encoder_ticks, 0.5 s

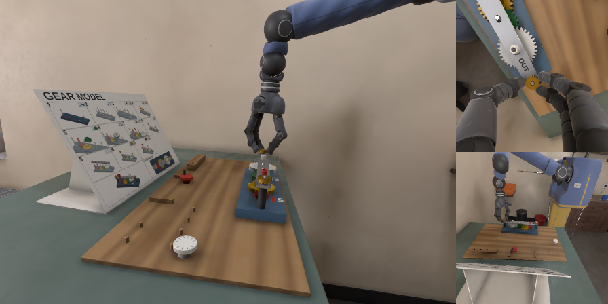R joints 18 113 -35 112 -67 14 141, 444 -769 119, 0 0 -100, 80 -60 1, 21, tips 0 -24 177, 15 21 178, -15 19 178. Torso joints 603. Base. Camera 543 -32 272, 3 -97 -24, -100 -4 6
2252,3336,1647,3321,1285,2208,3650,21,0,-24,177,15,21,178,-15,19,178,603,0,0,2048

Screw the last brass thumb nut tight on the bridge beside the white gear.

2186,3380,1655,3327,1361,2235,3025,25,0,-25,177,15,23,178,-15,24,178,602,0,0,2048
